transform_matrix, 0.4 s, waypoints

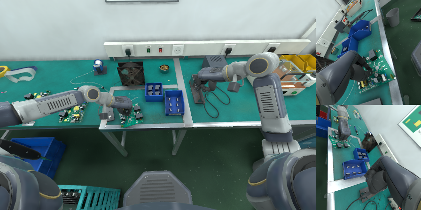R 474 -204 192, 9 11 -99, 64 76 14, 0, tips 21 44 80, 17 46 124, 6 43 74, -10 40 66, -22 39 60. L 464 148 25, 1 1 -100, -35 94 0, 0, tips 14 -41 124, 17 -50 125, 6 -44 64, -10 -43 57, -22 -42 52. Base. Head -2 54. Camera 101 -4 605, 58 -2 -81, -4 -100 0
right matrix: -0.766 0.637 0.087 0.474 0.642 0.759 0.106 -0.204 0.002 0.137 -0.991 0.192; gripper: 0.000; thumb: 0.021 0.044 0.080; index: 0.017 0.046 0.124; middle: 0.006 0.043 0.074; ring: -0.010 0.040 0.066; little: -0.022 0.039 0.060
left matrix: -0.937 -0.350 0.009 0.464 -0.350 0.937 0.007 0.148 -0.011 0.003 -1.000 0.025; gripper: 0.000; thumb: 0.014 -0.041 0.124; index: 0.017 -0.050 0.125; middle: 0.006 -0.044 0.064; ring: -0.010 -0.043 0.057; little: -0.022 -0.042 0.052
base: 0.000 0.000 0.000
head: -0.040 0.948

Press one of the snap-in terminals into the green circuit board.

right matrix: -0.766 0.637 0.085 0.477 0.642 0.759 0.105 -0.203 0.003 0.135 -0.991 0.192; thumb: 0.021 0.044 0.081; index: 0.017 0.048 0.124; middle: 0.006 0.043 0.075; ring: -0.010 0.040 0.067; little: -0.023 0.038 0.060
left matrix: -0.939 -0.343 -0.005 0.469 -0.343 0.939 0.005 0.153 0.003 0.006 -1.000 0.044; thumb: 0.017 -0.058 0.118; index: 0.021 -0.034 0.118; middle: 0.006 -0.045 0.063; ring: -0.011 -0.044 0.056; little: -0.022 -0.042 0.051
